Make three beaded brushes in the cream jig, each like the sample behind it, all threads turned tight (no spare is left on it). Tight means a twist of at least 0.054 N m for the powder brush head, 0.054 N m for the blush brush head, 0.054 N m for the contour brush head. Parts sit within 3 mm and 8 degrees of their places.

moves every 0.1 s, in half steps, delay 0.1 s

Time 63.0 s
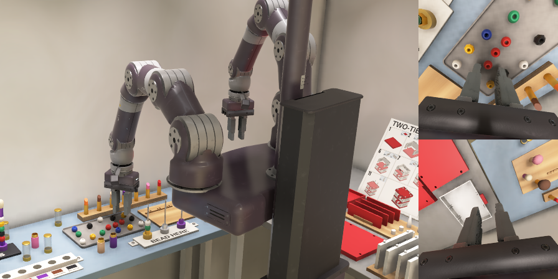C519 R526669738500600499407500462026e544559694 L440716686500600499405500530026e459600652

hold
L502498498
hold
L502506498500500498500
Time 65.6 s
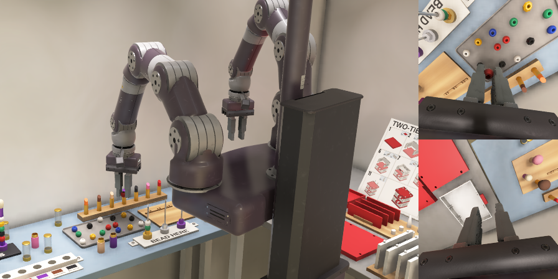C519 R526669738500600499407500462026e544559695 L442698684500600501401500516016e462584647

L565468433498480498500
L569488431498482498500
L563498435498486498500
L547500449498490500500
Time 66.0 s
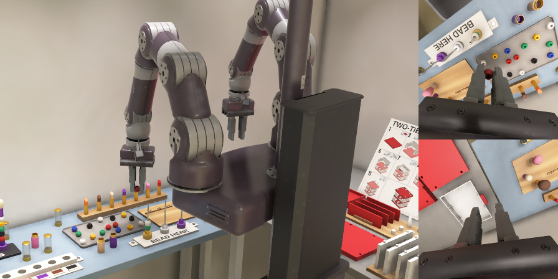C519 R526669737500600499407500462026e544559695 L454690672500600501400500502016e469571641

L530500466498494500500
L516500482500496498500
hold
L500498498500500500500
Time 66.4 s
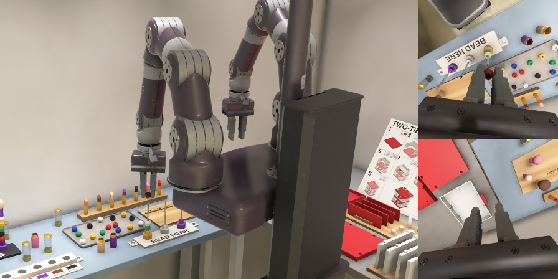C519 R526669738500600499407500462026e544559695 L462690665500600500400500496016e472568639

hold
hold
L500508498
L500518498
